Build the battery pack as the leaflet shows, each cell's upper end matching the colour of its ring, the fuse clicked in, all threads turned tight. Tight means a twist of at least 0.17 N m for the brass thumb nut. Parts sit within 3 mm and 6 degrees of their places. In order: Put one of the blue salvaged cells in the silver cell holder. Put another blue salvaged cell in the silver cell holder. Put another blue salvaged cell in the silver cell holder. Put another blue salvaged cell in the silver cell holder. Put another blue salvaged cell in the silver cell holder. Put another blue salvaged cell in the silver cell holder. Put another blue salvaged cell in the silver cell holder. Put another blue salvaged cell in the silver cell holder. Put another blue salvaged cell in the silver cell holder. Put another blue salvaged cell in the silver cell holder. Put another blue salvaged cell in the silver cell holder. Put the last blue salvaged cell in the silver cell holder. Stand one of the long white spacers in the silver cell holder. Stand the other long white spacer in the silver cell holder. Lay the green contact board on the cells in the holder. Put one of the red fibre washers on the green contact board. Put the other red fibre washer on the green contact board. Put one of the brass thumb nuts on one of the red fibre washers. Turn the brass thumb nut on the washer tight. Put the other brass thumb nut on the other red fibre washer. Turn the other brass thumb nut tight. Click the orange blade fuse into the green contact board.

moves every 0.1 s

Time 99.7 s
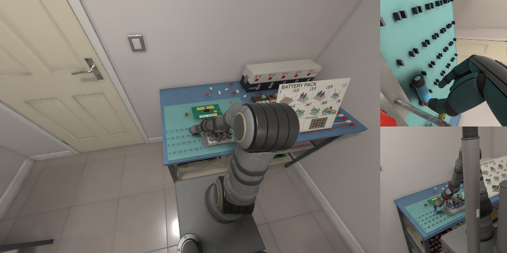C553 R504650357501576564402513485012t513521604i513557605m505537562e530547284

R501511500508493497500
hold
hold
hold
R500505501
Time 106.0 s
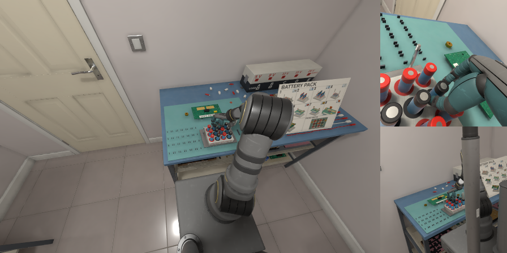C553 R532646359480597484436500576006t513526604i513553605m505537555e536551294

Ri500501500
Rt500498500i500502500
R500495501t500498500i500502500
R500487501t500498500i500502500
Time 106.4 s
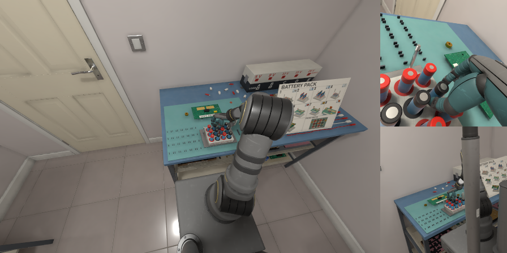C553 R532645359480597484435500576010t513523604i513555605m505537556e536551294

R500479500i500502500m500500502
R500476500m500501503
R500475500m500501503
R500476500m500500502
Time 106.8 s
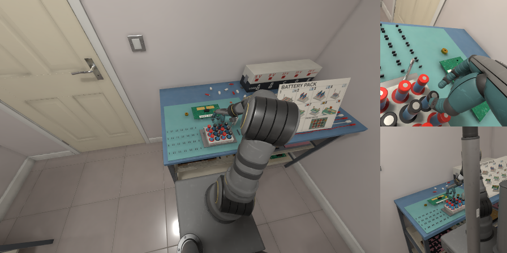C553 R532636359480597484436500577012t512523604i513557605m505538558e535549289

R500480501m500500502
Rt500499500
R500496501m500500502
hold
hold
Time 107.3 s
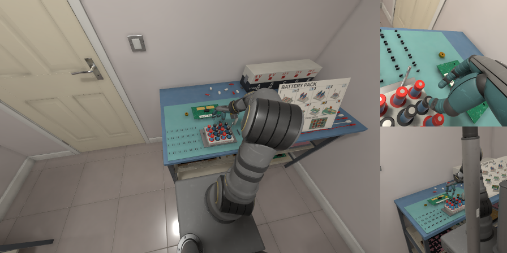C553 R532632359480597484436500576012t512522604i513557605m506537561e535548287

R501500501m500500501
R502499505503501500500
R503498512507502499500
R506495521512503499500m500499501
R510493530517505498500
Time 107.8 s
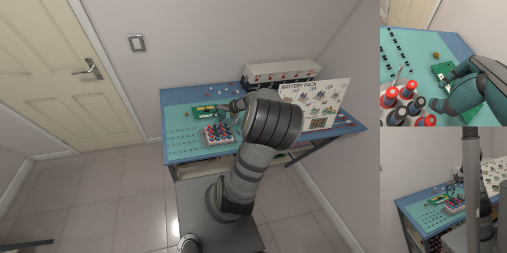C553 R533631364481598492437494578012t512522604i513557605m506537562e535548287

R516490538522508496500
R524487544525511493500
R534484546526514489500
R545482545525518486500
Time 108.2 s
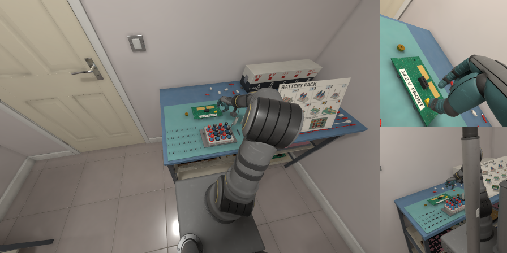C553 R542627380490597523446475580012t512522604i513557605m506536562e536549288

R556483540523522483500
R566485531518526480500e507502502
R573490519511529479500e508502501
R575497504503531480500e508502502
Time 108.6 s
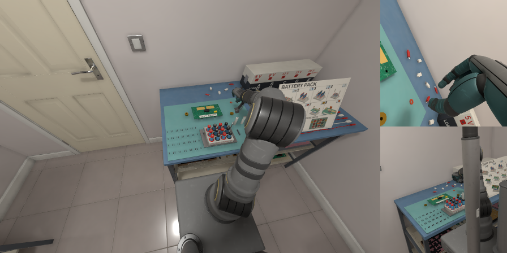C553 R566621393523587543465466587012t512522604i513557605m506536562e538549289

R571504491495530483500e506502502
R560507481490528490500e505501502
R546508477489525498500e505501500
R532508476489522504500e504500499
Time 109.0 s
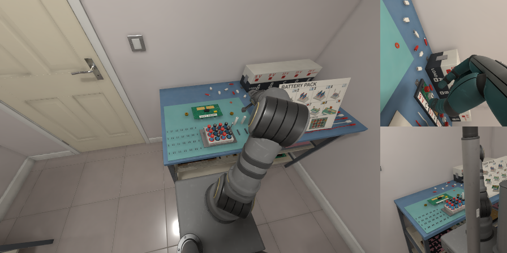C553 R590623387547585522494478597012t512522604i513557605m506536562e540550290

R520509477489517508500e503501499
R508511479489512513500e503500499
R498512482490508516500e503500499
R490510486492504517500e504500499
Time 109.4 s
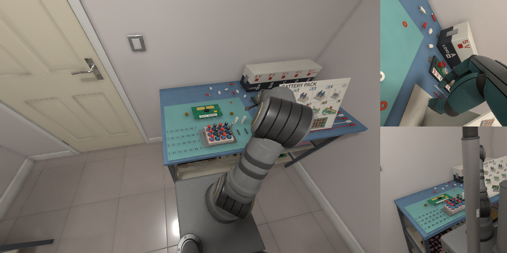C553 R594627379539592504513491599012t512522604i513557605m506536562e542550289

R484507491494501518500e503501499
R482503495496499518500e503501499
R480500500499497517500e503501500
R481498502501496514500e503500500
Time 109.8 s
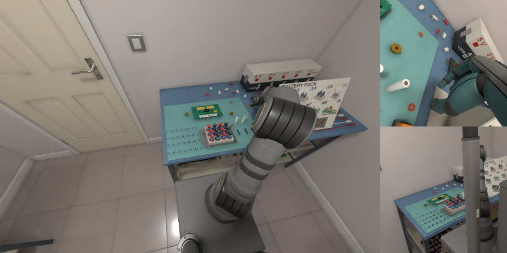C553 R588630375517598496515501599012t512522604i513557605m506536562e543550289

R483496504502495512500e502500500
R486495504502496510500
R490496503502497507500
R494498502501498504500
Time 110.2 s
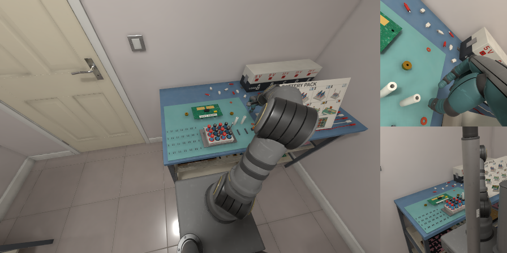C553 R581628377502600499509500600012t512522604i513557605m506536562e544550289

R498499501501499502500
hold
hold
hold
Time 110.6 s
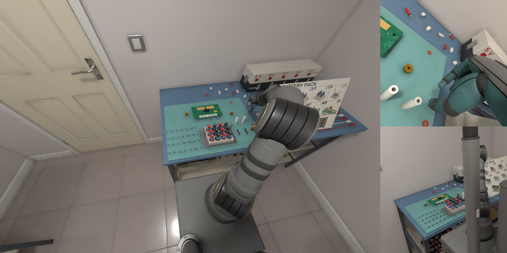C553 R580628377500600500508500600012t512522604i513557605m506536562e544550289

R500511501500490500500
R501521501500481500500
R501528502500479500500
R501525502500484500500
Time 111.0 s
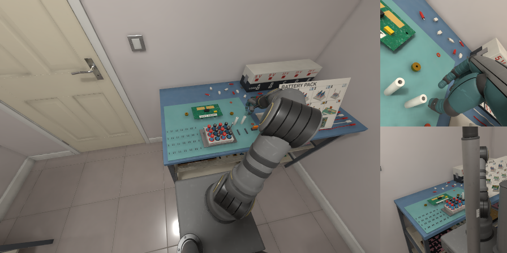C553 R580634377500600500490500600012t512522604i513557605m506536562e549553291

R500516501500491500500
hold
hold
hold
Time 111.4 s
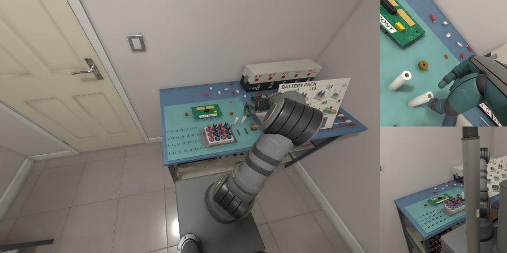C553 R580638377500600500482500598012t512522604i513557605m506536562e552555293

R500508499
R499515498500500501500
R499518498
R500515499t500502500i500497500
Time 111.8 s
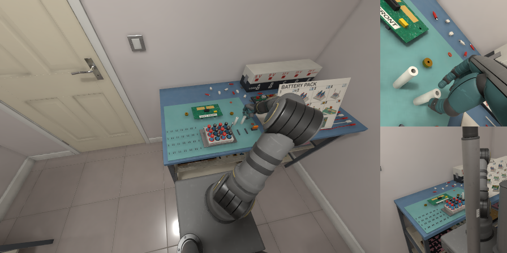C553 R580643377499600500482500598012t512522604i513557605m506536562e553556294

R500510499500500499500t500504500i500495500
Ri500495500
Rt500503500i500495500
R500499501t500503500i500495500
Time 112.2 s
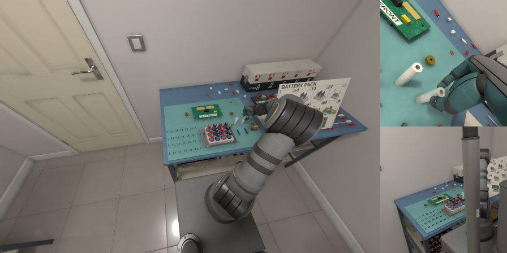C553 R580645376500600500482500598006t513525604i513551606m506536562e554556294

Rt500503500i500498500
Rt500501500i500497499
Rt501505498i501493497m500500498
R500493500t501509497i502489496m500500497
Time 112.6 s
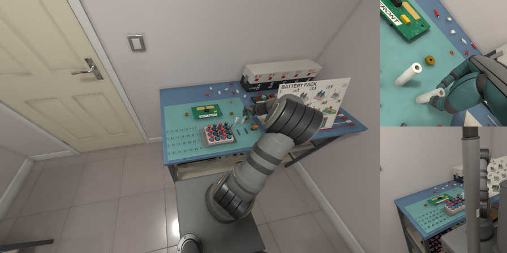C553 R580645376500600500482500598004t513526604i513549605m506536561e554556294

R500482500t501510497
R496471497t501510497m500500497
R488465492t501507498i501494498m500500497
R477463484t500504499i500497499
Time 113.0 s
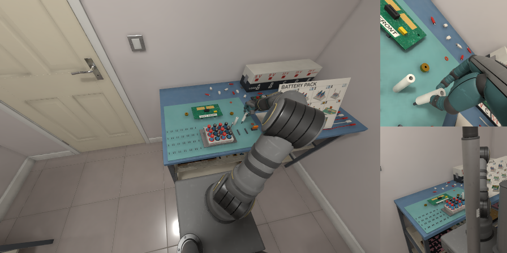C553 R577634375500600501482499598003t513526604i514549605m506537558e550553291

R465462477m500500497
R458463472i501496499
R456465470t501506499i501494499
R463474474t501507498i501493498m500501498
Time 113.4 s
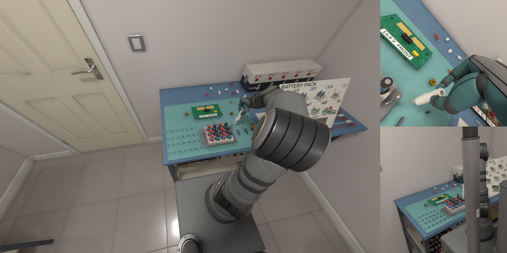C553 R562621364500600501482499598004t513527604i514549606m506537555e537546277

R475489482t501508498i501492497
R487500492t501509497i501491496m500501498
R495503498
R499502500t501506498i501494498
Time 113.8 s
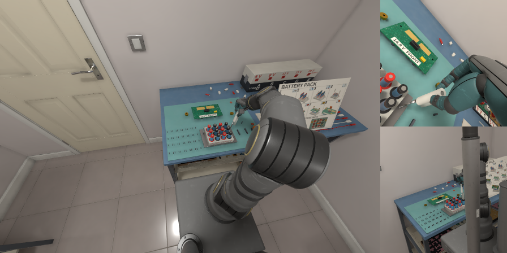C553 R557620361500600500482500598003t513527604i513549605m506538553e532545271

Rt500503499i500497499
Rm500499502
Rt501504499
hold
R500500501
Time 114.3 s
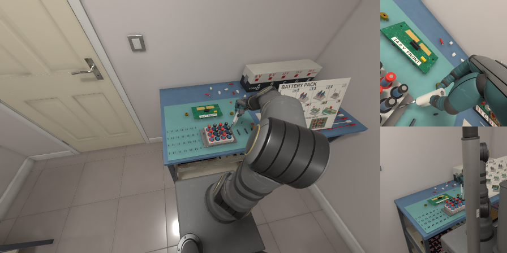C553 R557620361500600500482500598004t513526604i513549605m506537555e532545271

hold
hold
R498501501500500499500
R497503501500500498500
R497506501
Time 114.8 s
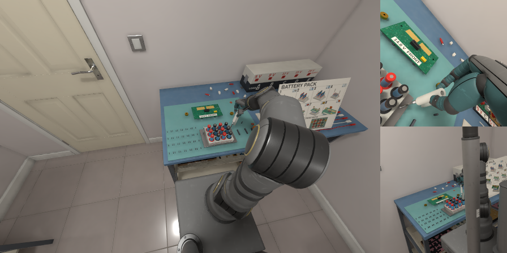C553 R557620361501600500482500598004t513526604i513549605m506537555e532545271

R498508501
R499510501
R500510501
R500507500
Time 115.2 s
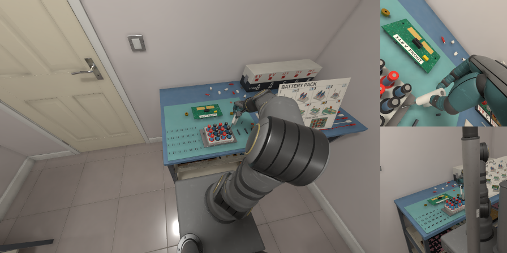C553 R556624361502600500482500598004t513526604i513549605m506537555e532545272

R500504500
hold
hold
hold
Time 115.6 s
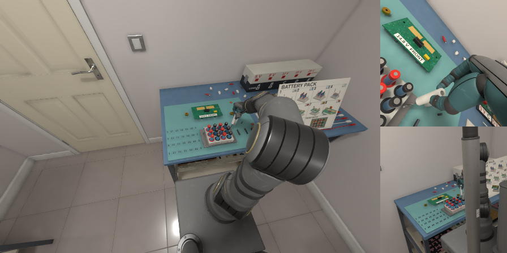C553 R556625361502600500482500598004t513526604i513549605m506537555e532545272

R500514501
R500528501
R501538501
R501538500
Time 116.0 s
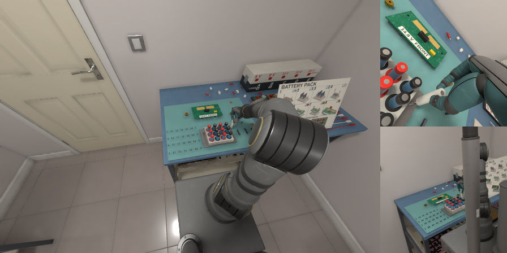C553 R556633361502600500482500598004t513526604i513549605m506537555e535545275

R500530500
R500521500
R500510500
hold
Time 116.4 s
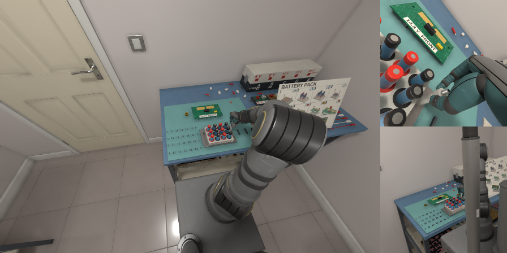C553 R556642361502600500482500598004t513526604i513549605m506537555e538547280

hold
hold
R500500501t500502500i500498500
R500500501500500501500t500499500i500499500
R500500501500500500500i500501500
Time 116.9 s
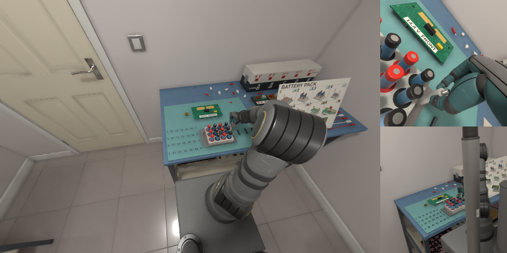C553 R556642361501600500482500598005t513526604i513550605m506537555e538547280

R500498500t500498500i500502500
R500491500t500498500i500503500
R501482501t500501500i500499500
R505475507500497500500t500498500i500504500m500500502
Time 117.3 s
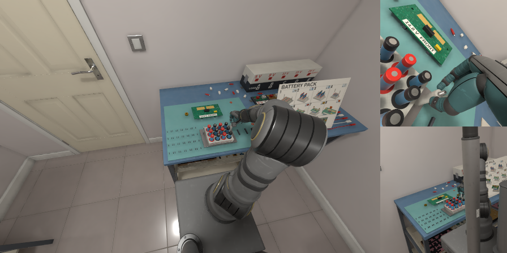C553 R556639361502600500482500598007t513524604i513552605m506537555e537546278

R511475514500494500500m500500503
R522488526499490501500i500504500m500500504
R530503535499488501500
R527514533500490501500m499501503
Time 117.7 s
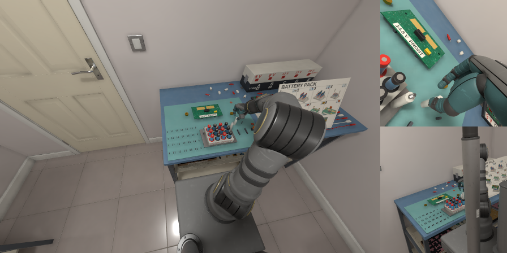C553 R563634369501600500471501596011t513523604i513556605m506537559e542548285

R518517522500493501500i500501500m499500502
R508511510t500499501
R503505504m500500501
Rm500500501
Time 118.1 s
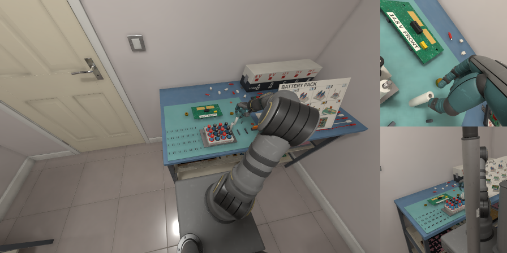C553 R568638375500600499465500594012t513522604i513557605m505537561e548553292

Rm500500501
Rm500500501
R500503500
R500510499
R500515498500500501500
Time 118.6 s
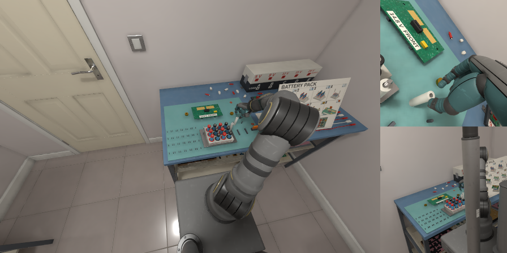C553 R568640375500600500465500594012t513522605i513557605m505537562e548553292

R500516499
R500512500t500506500i500495500
R500507500501500499500
R500502500t500506500i500495500
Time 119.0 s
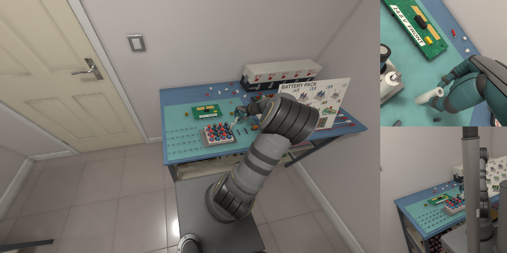C553 R568645375499600500465500594007t513525605i513554606m505537562e550554293

Rt500506500i500495500
Rt500506500i500495500
Rt500504499i500496499
Rt501507497i501492497m500500499
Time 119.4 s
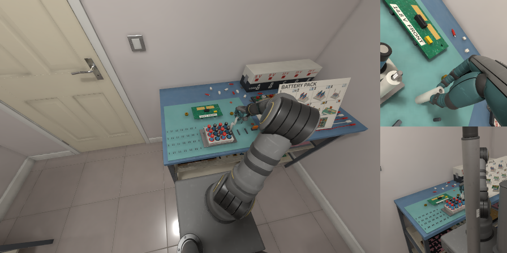C553 R568645375500600501465499594003t513528606i513552606m505537562e550554293

R500498500t501511495i502489495m500500497
R500485500
R497470499500498500500t501513496i502489496m500500497
R486457495500493500500i502489497m500500497
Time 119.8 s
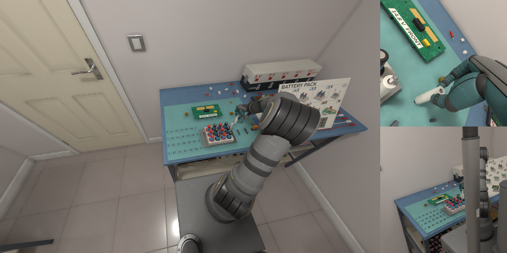C553 R568640374500600501465499594002t513529604i513550605m505537559e548553291

R471452489499488500500
R452458481499484500500
R438469475499482500500t501511497m500500498
R430479472500481500500
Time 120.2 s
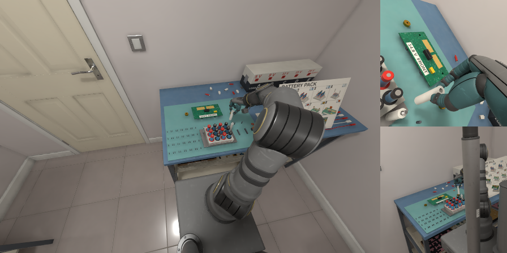C553 R552624368501600500448500586002t513529605i514551606m505537557e539547281

R427484471500480500500
R427486470499480501500m500500498
R430489471499481501500
R446496478499486501500
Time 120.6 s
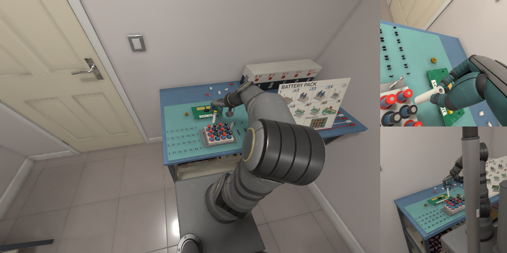C553 R525619357501600500429500570002t513529605i514551606m505537554e529545270

R464504486500491500500m500501498
R483506494
R493504498500498501500
R499501500
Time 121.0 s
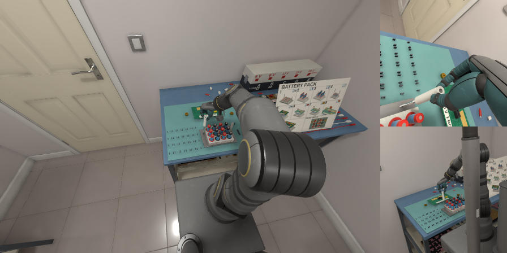C553 R516620353501600501423500564002t513529605i514551606m505538553e527545267

hold
hold
R501502501501500501500
R501504501502500501500
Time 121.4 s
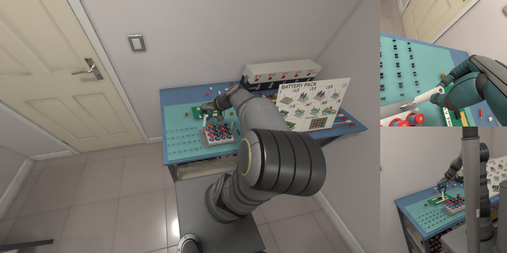C553 R516620353499600501423499564002t513529605i514551606m505538552e528545267

R501507500502500501500
R500508500
R500509500
R500508501
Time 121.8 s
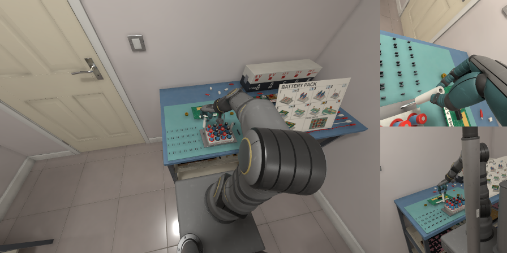C553 R516623353499600503423497564002t513529605i514551606m505538552e528545267

hold
hold
hold
R501515500
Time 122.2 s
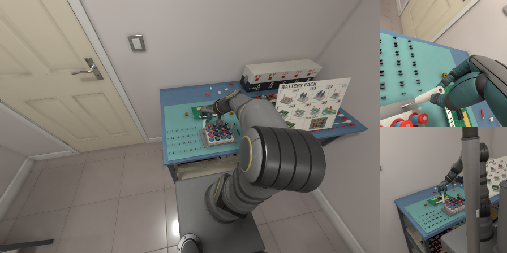C553 R516624353499600503423497564002t513529605i514551606m505538552e528545268

R501529501
R501539501
R500538501
R500530500
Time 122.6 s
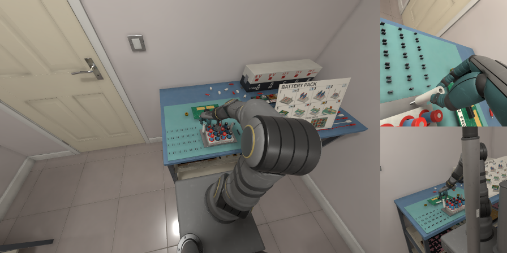C553 R516637354498600502423497564002t513529605i514551606m505538552e531545275

R500520500
R500510500
hold
hold
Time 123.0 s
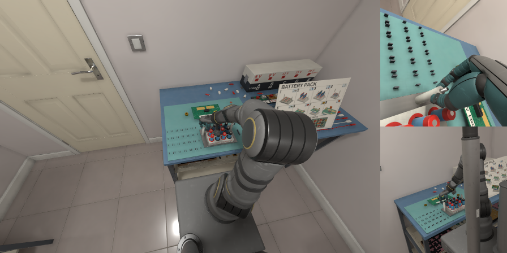C553 R516642353499600503423497564003t513529605i514550606m505538552e533546278

hold
Rt501506498i501494498
R500500501499500501500t501500500i500499500
Rt500499500i500501500
R501499500500500500500t500499500i500502500
R501491500t500498500i500502500
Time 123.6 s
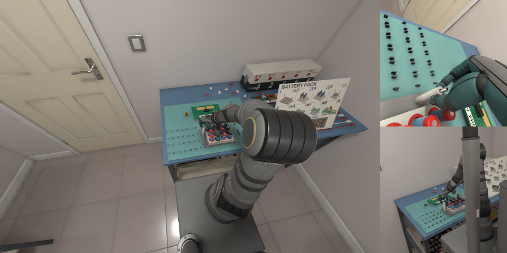C553 R516642353498600502423497564005t513527605i514552606m505538552e533546278

R501482502501502499500t500501500i500499500
R503479515500507500500t500495500i500504500m500500501
R505484529499512500500t500494500i499505500m500498503
R508497547499519500500m500499506
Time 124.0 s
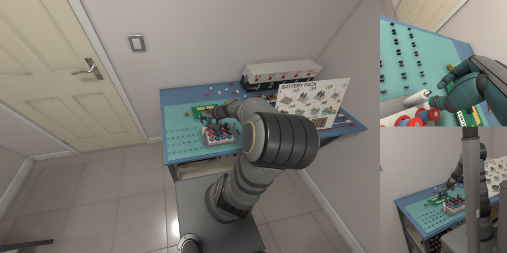C553 R517635358499600502428498570010t513524605i514555606m505538554e532545277

R511508559499524500500m500499506
R513516566499527500500t500499499m500500505
R513517568500528500500m500501503
R512517567500528499500m500500502
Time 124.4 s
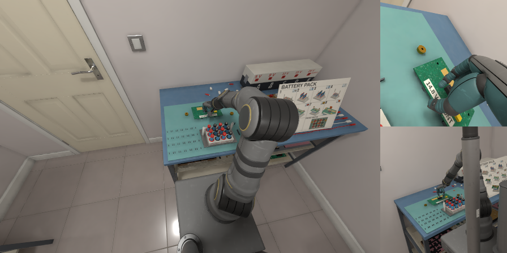C553 R521640381499600500454500589014t513521604i513558606m505537560e535551293

R511517563500526499500m500500502
R509517549500520499500
R506515533501513499500
R504510517m500500501
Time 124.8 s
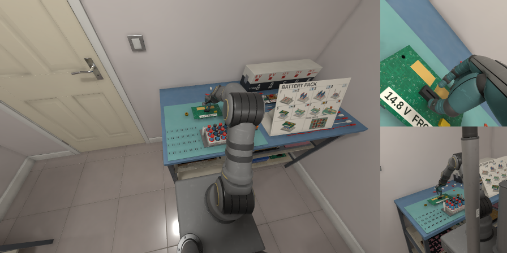C553 R525646400500600499480501598014t513521604i513558606m505537562e530559307

R501505507501502500500
R501501501
hold
hold
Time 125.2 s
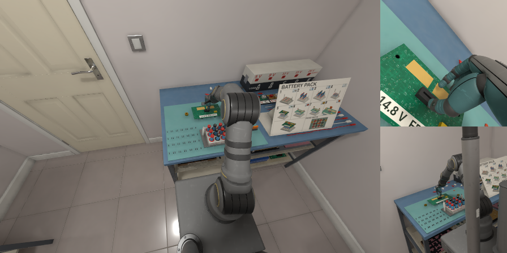C553 R525647402500600500482500598014t513521604i513558606m505537562e530561309

hold
R500507499
R500514498500501501500
R501518499
